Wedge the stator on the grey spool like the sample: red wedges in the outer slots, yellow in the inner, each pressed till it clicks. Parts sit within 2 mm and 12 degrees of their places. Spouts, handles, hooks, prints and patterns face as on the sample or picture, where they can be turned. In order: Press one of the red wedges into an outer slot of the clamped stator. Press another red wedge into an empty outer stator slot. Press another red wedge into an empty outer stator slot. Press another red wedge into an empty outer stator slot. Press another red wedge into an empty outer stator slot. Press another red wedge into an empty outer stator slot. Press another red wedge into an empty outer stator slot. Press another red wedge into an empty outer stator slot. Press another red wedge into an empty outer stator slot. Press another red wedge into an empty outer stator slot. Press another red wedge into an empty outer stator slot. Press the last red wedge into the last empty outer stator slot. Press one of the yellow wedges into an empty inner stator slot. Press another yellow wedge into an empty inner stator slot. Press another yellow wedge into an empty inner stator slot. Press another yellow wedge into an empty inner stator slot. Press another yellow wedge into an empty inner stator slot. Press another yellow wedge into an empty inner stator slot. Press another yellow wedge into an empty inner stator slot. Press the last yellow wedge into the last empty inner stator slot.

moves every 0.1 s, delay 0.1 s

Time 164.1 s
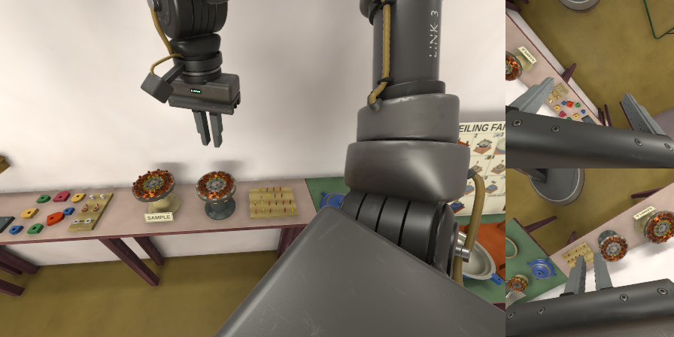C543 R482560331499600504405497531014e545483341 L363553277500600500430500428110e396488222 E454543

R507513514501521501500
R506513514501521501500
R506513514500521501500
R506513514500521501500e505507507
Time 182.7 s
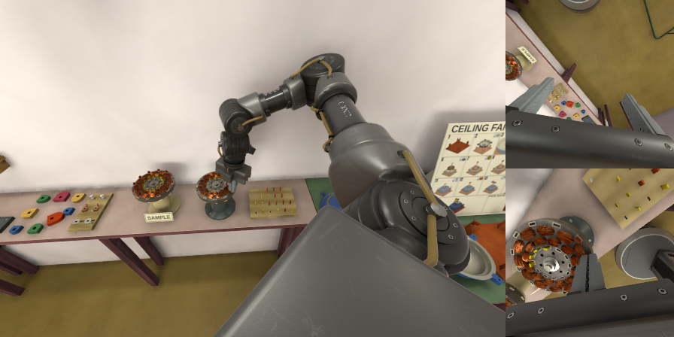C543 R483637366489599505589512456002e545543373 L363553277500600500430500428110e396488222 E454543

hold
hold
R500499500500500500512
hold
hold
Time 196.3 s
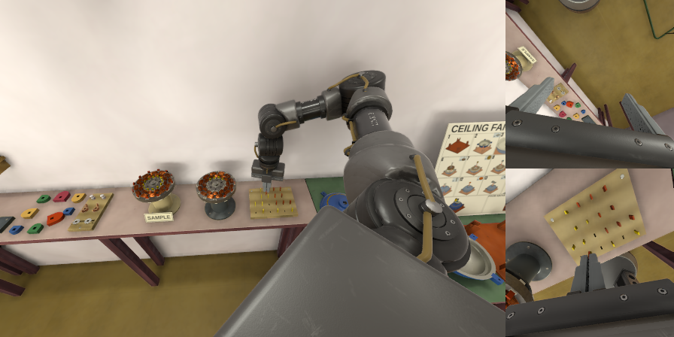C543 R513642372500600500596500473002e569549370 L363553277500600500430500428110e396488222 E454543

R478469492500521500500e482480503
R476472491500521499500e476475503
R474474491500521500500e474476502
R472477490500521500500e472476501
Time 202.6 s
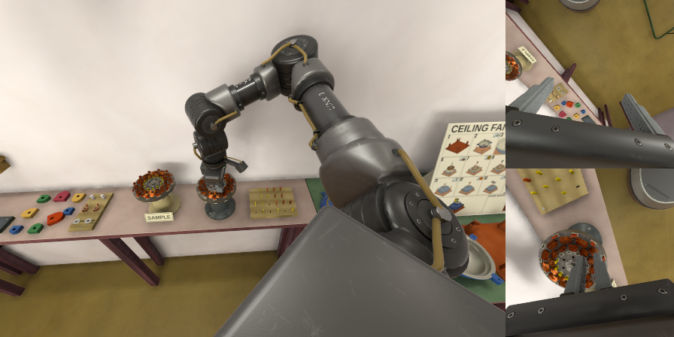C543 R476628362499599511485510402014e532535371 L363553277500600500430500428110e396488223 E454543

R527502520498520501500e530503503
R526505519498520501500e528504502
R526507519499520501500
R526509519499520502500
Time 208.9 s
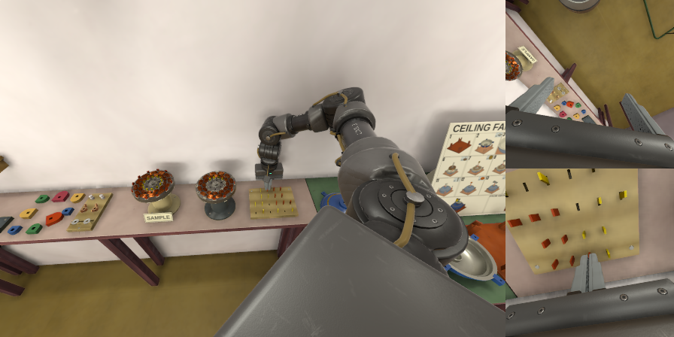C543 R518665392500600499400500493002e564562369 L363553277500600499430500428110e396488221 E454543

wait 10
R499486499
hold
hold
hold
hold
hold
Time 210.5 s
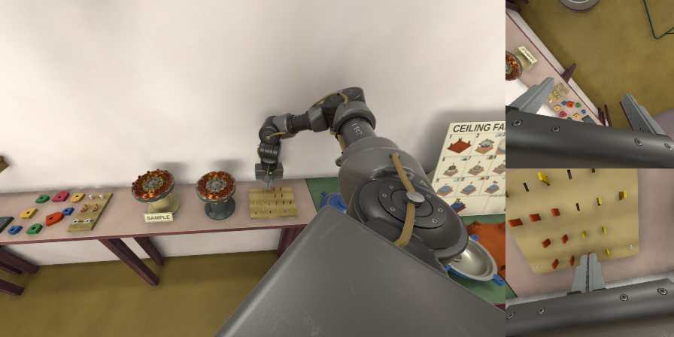C543 R518665392500600499400500493002e564562370 L363553277500600499430500428110e396488221 E454543

hold
hold
hold
hold
hold
hold
hold
R499486498
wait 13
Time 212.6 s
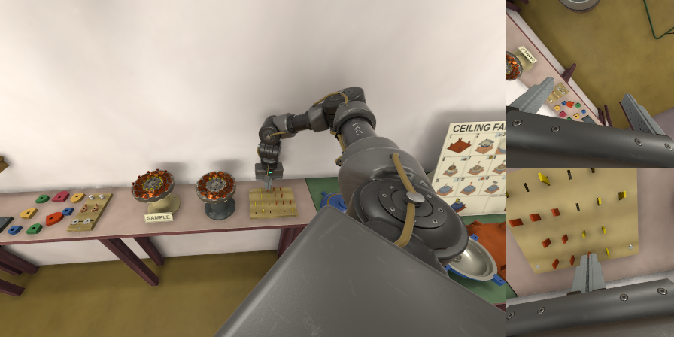C543 R518665391500600499400500493002e564562369 L363553277500600499430499428110e396488221 E454543

hold
R499486498
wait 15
R499486498
hold
hold
hold
hold
hold
hold
hold
hold
hold
hold
hold
hold
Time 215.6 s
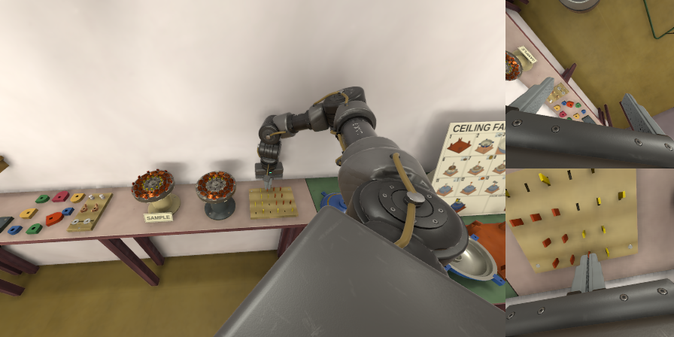C543 R518664392500600499400500493002e564561369 L363553277500600499430500428110e396488221 E454543

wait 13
R499487498
hold
hold
hold
hold
hold
hold
hold
hold
R499487498
hold
hold
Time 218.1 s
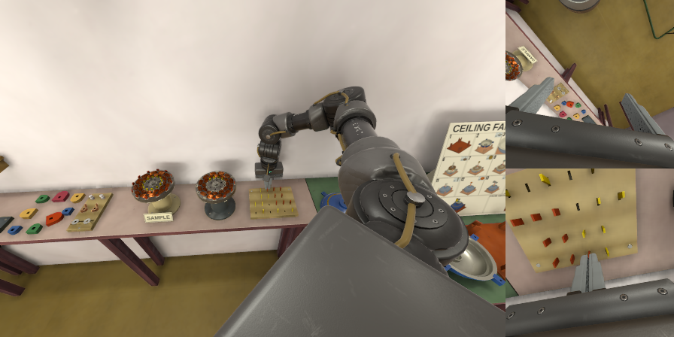C543 R518664392500600500400500493002e565561369 L363553277500600499430500428110e396488221 E454543

hold
hold
R502503500
R502502500
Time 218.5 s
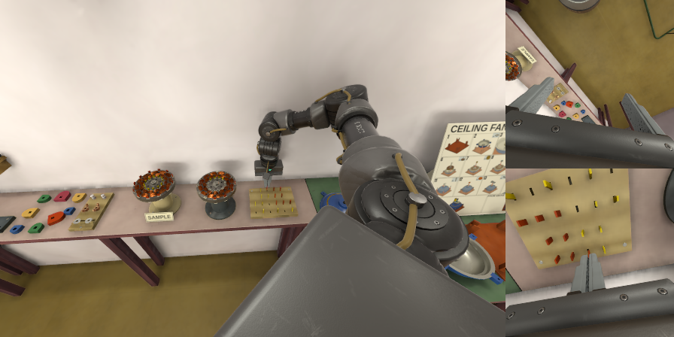C543 R518661393500600500400500493002e565560371 L363553277500600500430500428110e396488223 E454543

hold
hold
hold
hold
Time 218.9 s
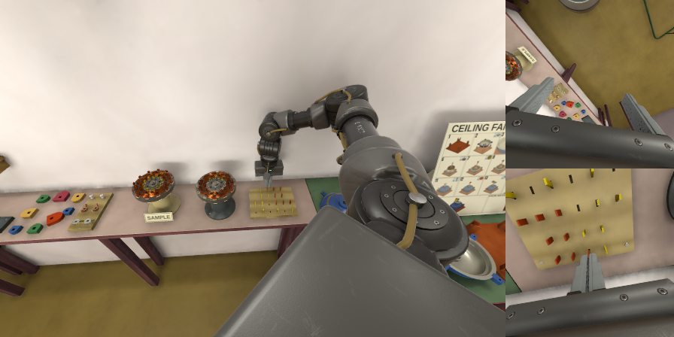C543 R518661392500600500400500493002e565560371 L363553277500600500430500428110e396488223 E454543

hold
R500496500
R500490499
R497478498
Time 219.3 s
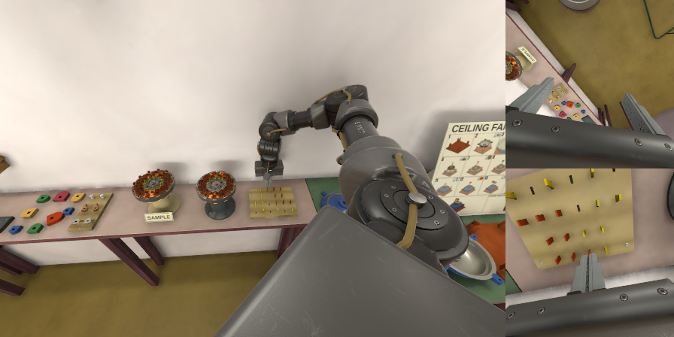C543 R518660392500600500400500493002e566560370 L363553277500600500430500428110e396488222 E454543

R495467497500498500500
R488458493499493500500e500478501
R482454489499488500500
R474454485500485499500
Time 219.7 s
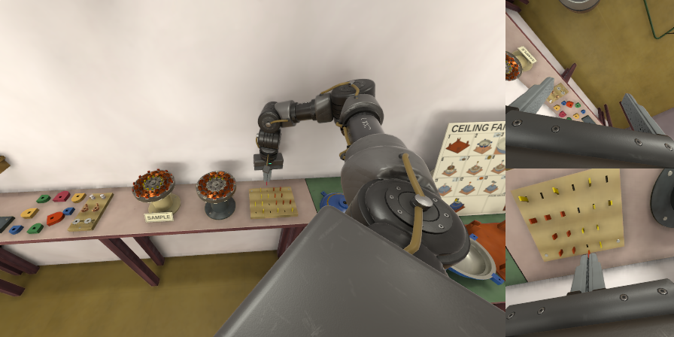C543 R515647391499600500401499487002e566553370 L363553277500600500430500428110e396488222 E454543

R469458482500482499500e478472503
R464462479500481500500e471466502
R461467477500481500500e467467501
R458472475500481500500e464475501
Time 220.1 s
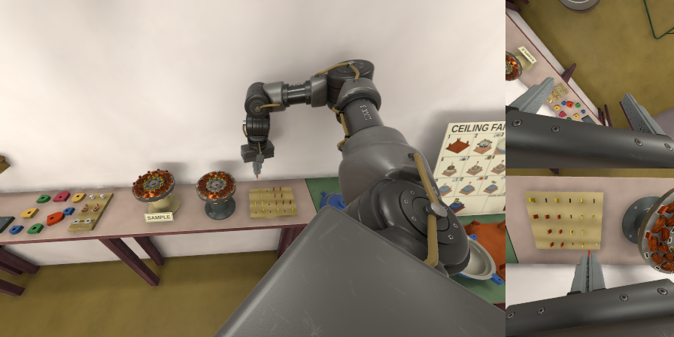C543 R502630383500600500407500464002e556540371 L363552277500600500430500428110e396488223 E454543

R457477475499481500500e460480500
R455482473499481500500e456477497
R453487473500481500500e453478495
R453492472500481500500e453485494
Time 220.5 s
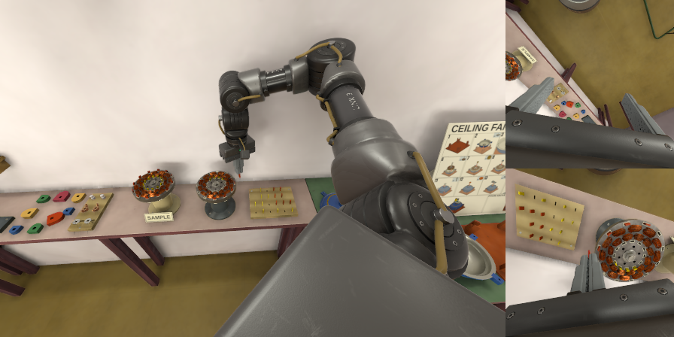C543 R484622373500600500420500441002e539532370 L363553277500600500430500428110e396488222 E454543

R453497472500481500500e452493493
R454505473500481500500e452500492
R459512477500481500500e457504492
R470518483500482501500
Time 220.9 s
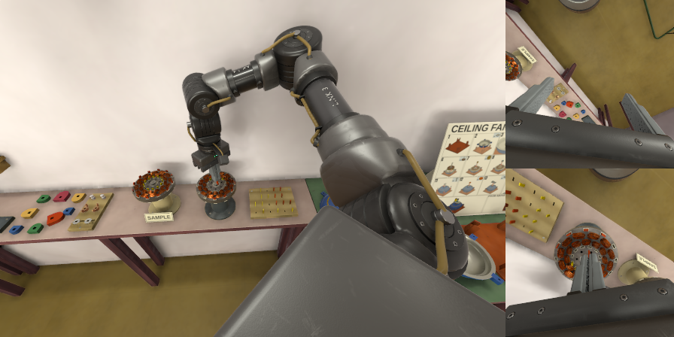C543 R466622362501600500438501421002e520531368 L363553277500600500430500428110e396488223 E454543

R480521488500483501500
R491517494500489501500e489515500
R497512498500494500500
R500505500500498500500
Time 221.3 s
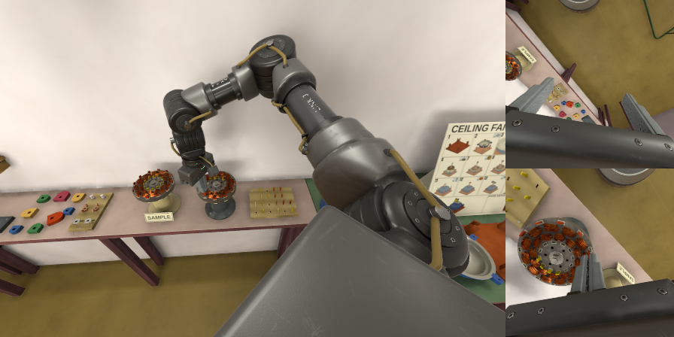C543 R459630358500600500455500411002e514536367 L363553277500600500430500428110e396488222 E454543

R500501500
hold
hold
hold
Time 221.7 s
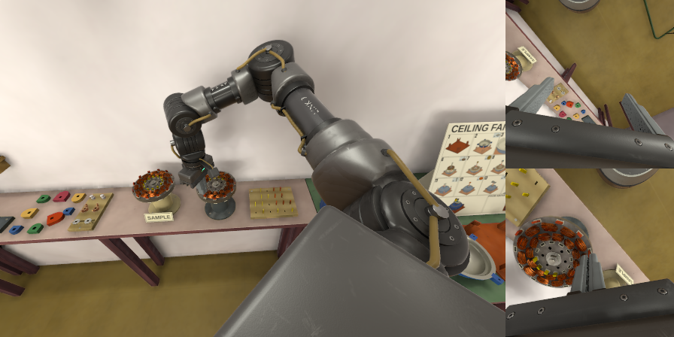C543 R459630358500600500456500410002e514536367 L363553277500600500430500428110e396488223 E454543

R501500500500500500504
R500501501
R499503500
R499505500501500500500
R500505500502500499500
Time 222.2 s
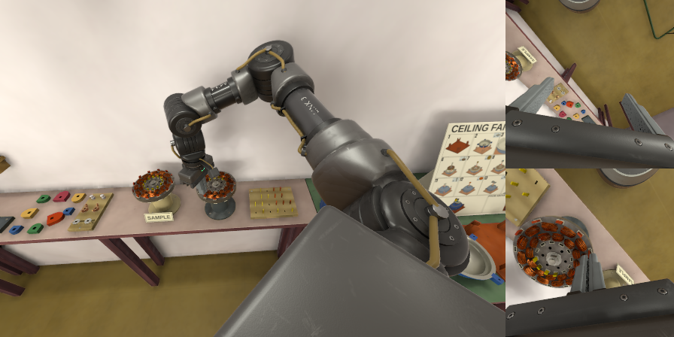C543 R458631358500600500456500410002e513537367 L363553277500600500430500428110e396488222 E454543

R500506500503500498500
R500506500503500498500
R501506500503500499500
R501506500503500499500
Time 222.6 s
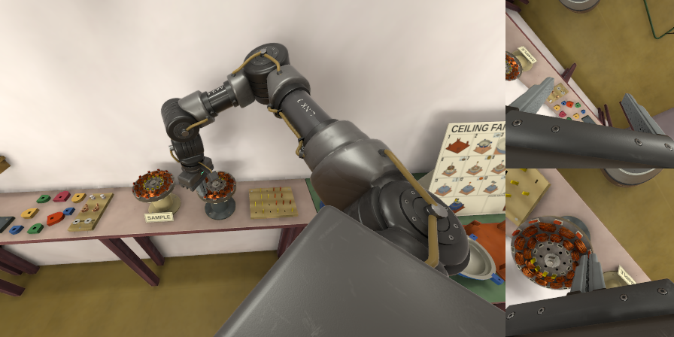C543 R459634358502600504456505410002e511538366 L363553277500600500430500428110e396488223 E454543

R501506500503500499500
R501506500503500498500
R501506500
R501507501502500499500
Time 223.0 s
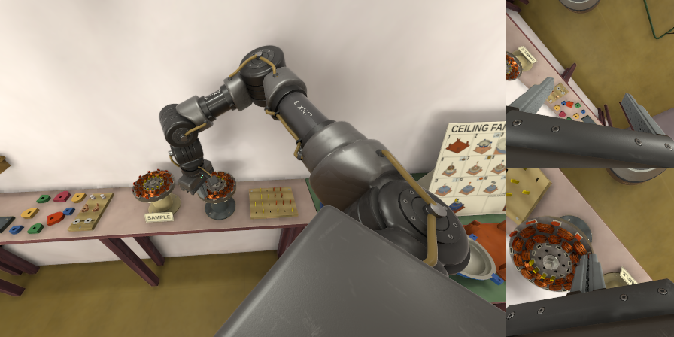C543 R458636358504600508456509411002e508539365 L363553277500600500430500428110e396488222 E454543

R501507501502500499500
R501507501502500499500
R501509500502500499500
R501508501
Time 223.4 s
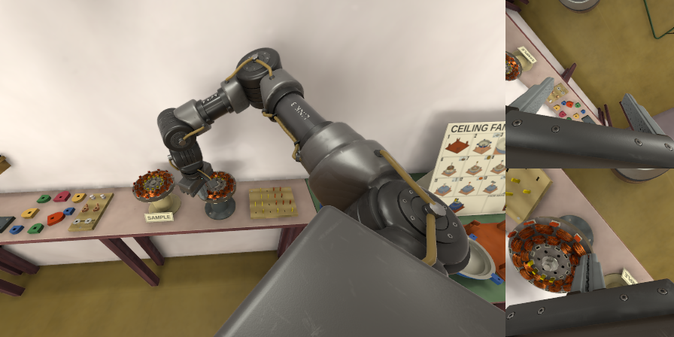C543 R458637358504599510456511411002e506540366 L363553277500600500430500428110e396488223 E454543

R501505501
R501503501
R501500501
R501498501500500499500
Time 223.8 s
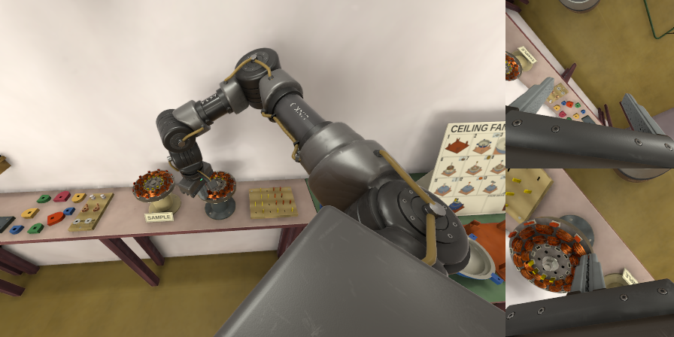C543 R459637358505599511456512411002e507539365 L363553277500600500430500428110e396488223 E454543

hold
hold
hold
R501500500500500500500
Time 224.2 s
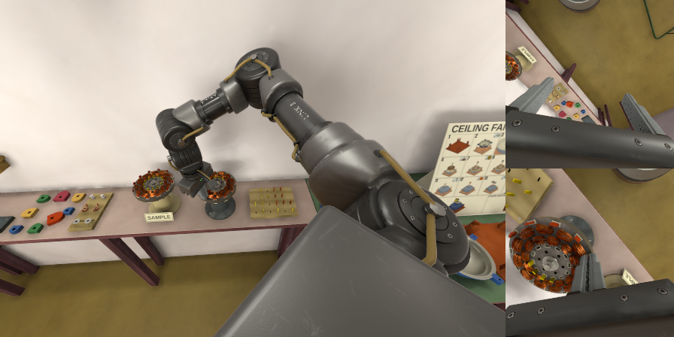C543 R459637358505599510456512411002e507539365 L363553277500600500430500428110e396488223 E454543

hold
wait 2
R500500500500500500500
hold
hold
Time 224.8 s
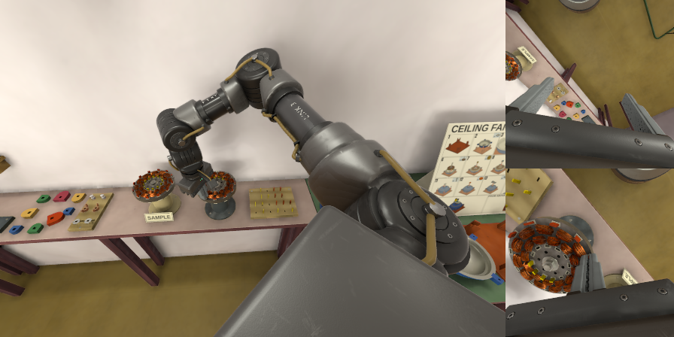C543 R459637358505599510456511411002e507540365 L363553277500600500430500428110e396488223 E454543

hold
R500500500500500500512
hold
hold
hold
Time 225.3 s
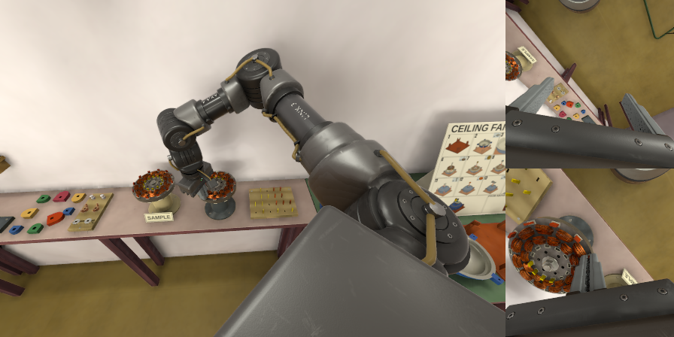C543 R458637357504599509456510411013e507540365 L363553277500600500430500428110e396488223 E454543

R502499503
R502496504502500499500
R503492504
R505487502501497499500
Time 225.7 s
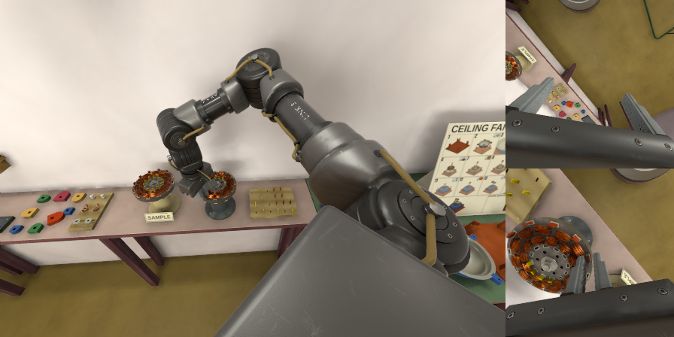C543 R459636358505599511456512411014e507539365 L363553277500600500430500428110e396488222 E454543

R509483501500493499500
R515483503499487499500
R521486505498483499500
R525491506498481499500
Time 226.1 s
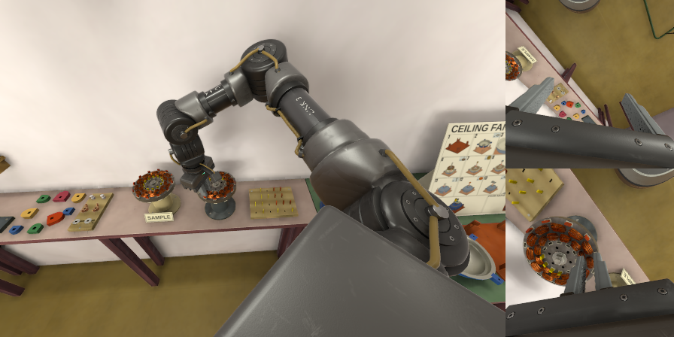C543 R464629360505599510471511405014e514534367 L363553277500600500430500428110e396488223 E454543

R527494507498480498500
R527497507498480498500
R526499506498480498500e526496505
R526502506498480499500e528498505
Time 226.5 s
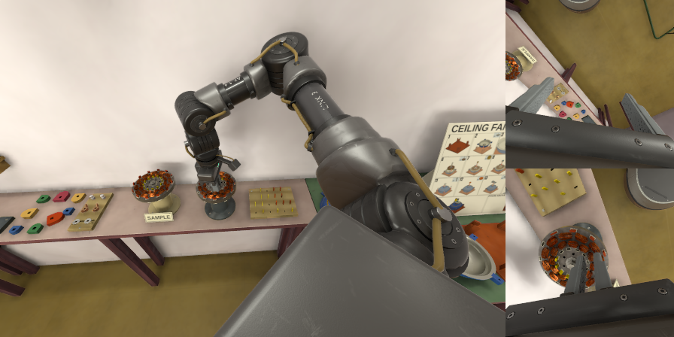C543 R474628362504599509495509401014e525532369 L363553277500600500430500428110e396488222 E454543

R527503506498480499500e527499504
R527504506498480499500
R527505506498481499500
R526506506498481499500
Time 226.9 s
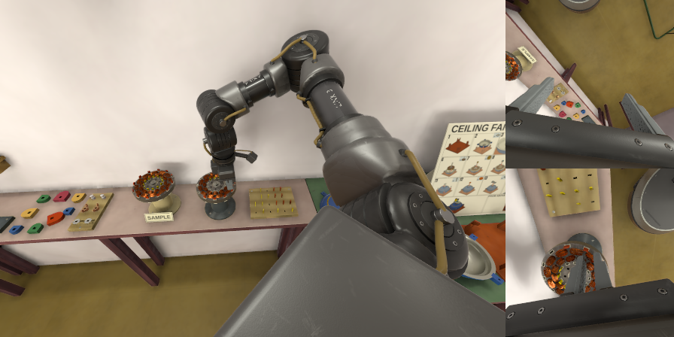C543 R484629364503600507523507403014e536533371 L363553277500600500430500428110e396488222 E454543

R526507506498480499500
R525508506499480499500
R525509506499480499500
R526510506498480499500
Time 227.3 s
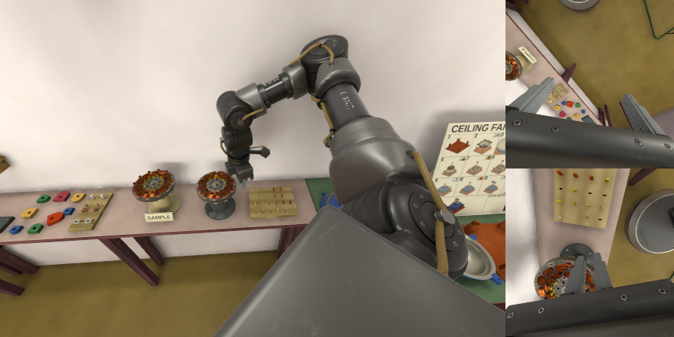C543 R494632367502600506548504412014e547536371 L363553277500600500430500428110e396488222 E454543

R525511506498480499500
R524512505499480499500e526514500
R523512505499480500500e527515499
R523513506499480500500
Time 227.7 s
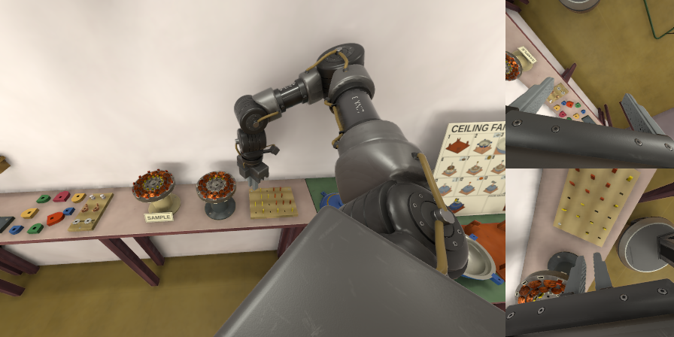C543 R504637369502600504571502429014e558541371 L363553277500600500430500428110e396488222 E454543

R523514506499480500500
R522516505499480499500
R522517504498480500500e523517496
R521517504498480500500e523518495
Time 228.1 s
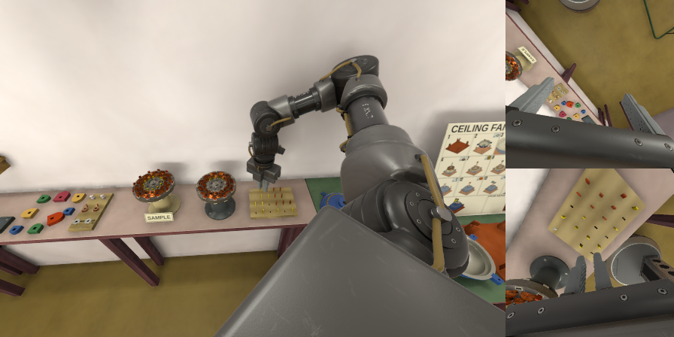C543 R513643371501600503587500451014e567546370 L363553277500600500430500428110e396488222 E454543

R520518505499479500500e521519495 Le501501500
R518520505499479500500e517518496
R517521504499480500500
R515523503499480500500
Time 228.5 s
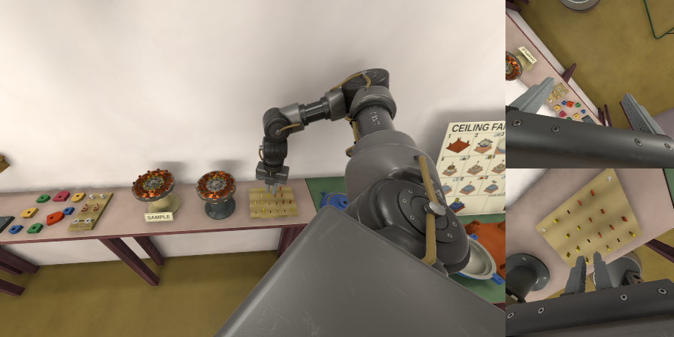C543 R521650373501600501597499478014e574553368 L363553277500600500430500428110e396488222 E454543

R512524502499481501500
R510524502499484501500e506514497
R508523502500487500500e505514498
R505519501
